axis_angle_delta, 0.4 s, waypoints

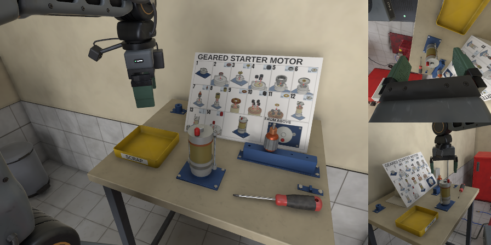R 382 -107 269, 0 -1 -100, 98 22 0, 94. Base. Camera -84 -274 471, 85 15 -51, 14 -99 -6

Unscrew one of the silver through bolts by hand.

position: 0.1 -0.1 -0.1; rotation: 0.35 0.94 0.06 0.1
base: 2.8 -0.2 -8.9
